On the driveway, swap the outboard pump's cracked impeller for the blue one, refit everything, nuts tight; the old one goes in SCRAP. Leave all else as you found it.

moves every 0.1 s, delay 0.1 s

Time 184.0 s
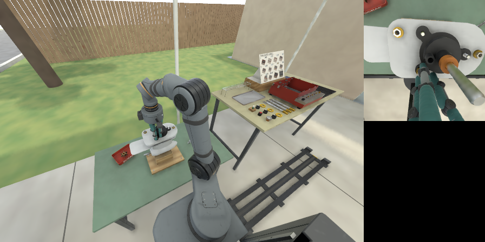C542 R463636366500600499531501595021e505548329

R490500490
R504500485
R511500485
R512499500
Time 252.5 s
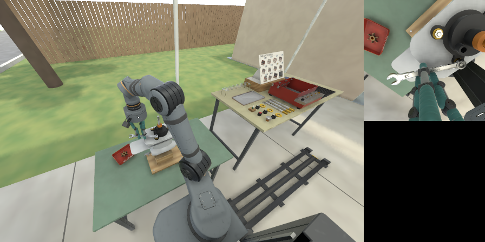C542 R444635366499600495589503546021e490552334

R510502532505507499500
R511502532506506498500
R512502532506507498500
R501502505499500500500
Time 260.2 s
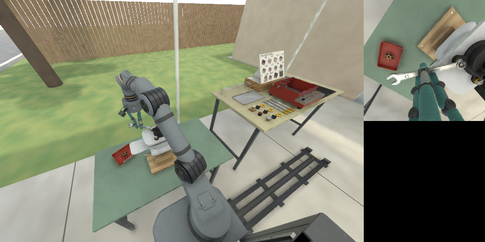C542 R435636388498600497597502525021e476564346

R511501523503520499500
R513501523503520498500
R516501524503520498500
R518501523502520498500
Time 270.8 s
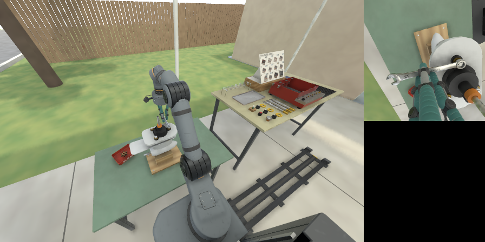C542 R471635402501600498581498441021e496559351

hold
hold
hold
R505500503500508500500
R511500505500516500500
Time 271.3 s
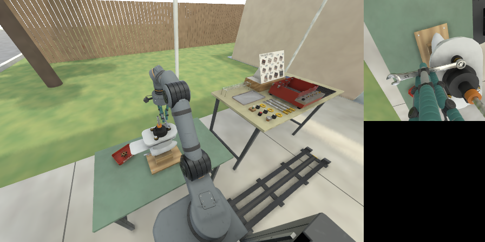C542 R472636403501600498580498440021e497559351

R514500505500518500500
R515499504500518499500
R516499503500519499500
R517499502500518499500
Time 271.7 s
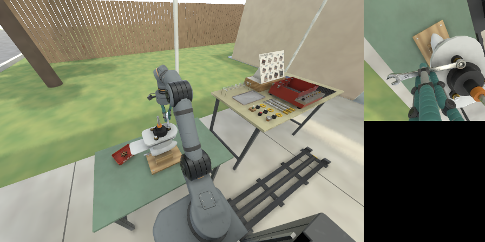C542 R478636404499600498557499418021e500558351

R518500501500518499500
R519500500500518498500
R520500499499519498500
R521500498499519498500
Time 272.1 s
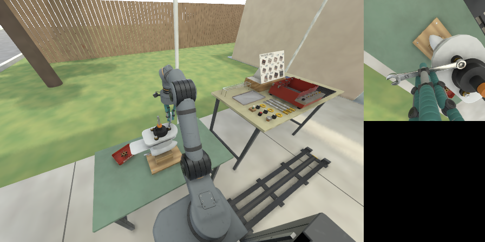C542 R483636404498600499535499406021e504557349

R521499496499519498500
R521499495499518498500
R521499493499518498500
R521499492499518498500
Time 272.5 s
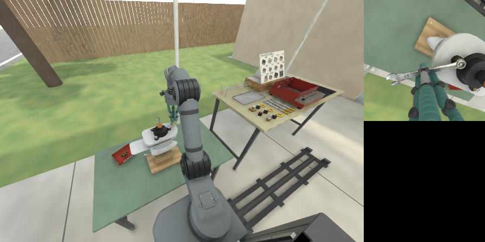C542 R489636403497600499506500400021e507554346

R521499490498518498500e509496495
R520500489497518498500
R520500487497518498500
R519500485497519498500
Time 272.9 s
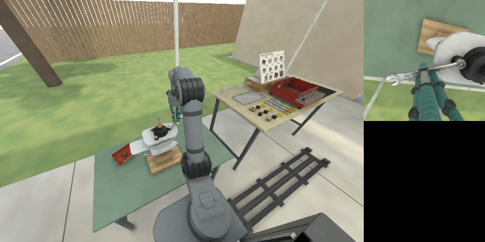C542 R494636399497600501477500403021e509551341

R518500484497518498500
R517500482497518499500
R515500481496518499500
R514500479496519499500
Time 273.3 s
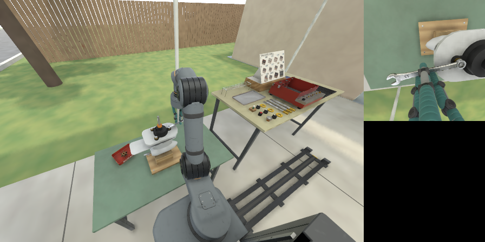C542 R498636395497600503451501413021e510549335

R512500477496519499500
R510500476495519499500
R508500475495518500500
R505500474495518500500
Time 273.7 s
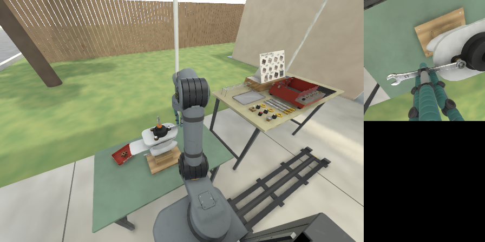C542 R500636389498600504428501431021e510547328

R503500472495519501500
R500500473495518501500
R499500477495511501500
hold
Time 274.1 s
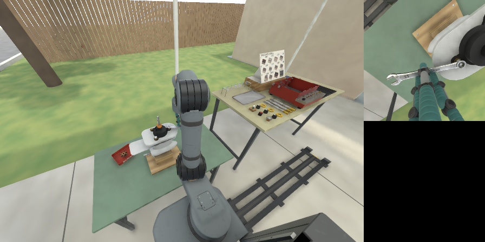C542 R500636384499600504413501452021e508546323

hold
R498500481495505502500
R497500478495510502500
R495500477496511502500
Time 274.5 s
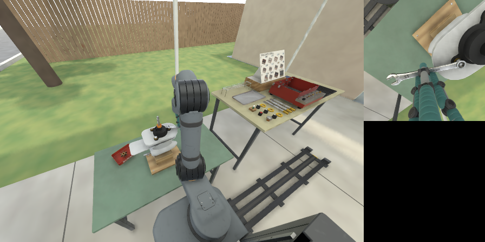C542 R500636382500600504409501459021e507546321

R494500477496510502500
R492500477495510502500
R491500476495511503500
R490500476496511503500
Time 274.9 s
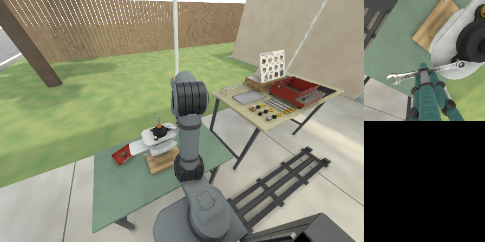C542 R499636379501600504404502473021e506546318

R488500476496510503500
R487500477496509503500
R486500477496509504500
R485500477496509504500
